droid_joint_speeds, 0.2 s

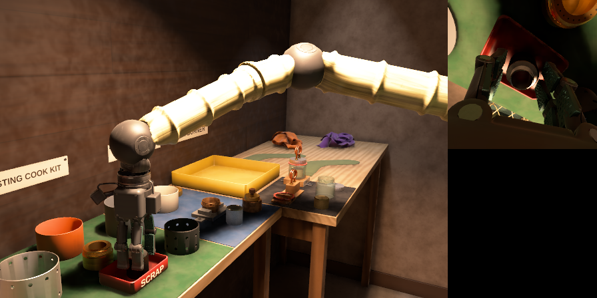R joints 104 -5 64 68 -66 -71 -129, 793 263 913, 0 0 -100, 27 -96 0, 55. Torso joints 629. Base. Camera 320 854 1298, 42 -88 -22, -90 -43 1

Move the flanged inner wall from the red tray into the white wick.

[0.06, 0.01, 0.02, 0.03, 0.03, -0.03, 0.01, 0.51, 0.000, 0.000, 0.000, 0.00]
